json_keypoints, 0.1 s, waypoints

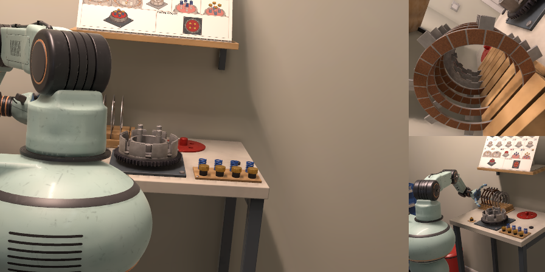R 565 87 81, 2 -100 -5, -1 5 -100, 142, tips 0 -94 139, 81 47 140, -82 47 139. Base. Camera -1040 -140 431, 97 -11 -24, -9 -99 9
{"arm": {"points": [563.0, 206.9, 87.0, 566.0, 83.2, 162.2, 565.0, 90.9, 0.3], "thumb": [0.0, -94.0, 139.0], "index": [80.9, 46.8, 139.6], "middle": [-81.7, 46.8, 139.2]}, "base": [0.0, 0.0, 0.000]}

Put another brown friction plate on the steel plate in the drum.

{"arm": {"points": [562.1, 198.8, 85.7, 565.6, 74.6, 159.9, 565.3, 83.4, -1.4], "thumb": [0.0, -93.9, 139.1], "index": [81.5, 46.7, 139.0], "middle": [-80.8, 46.8, 139.1]}, "base": [-0.7, -0.3, 0.000]}
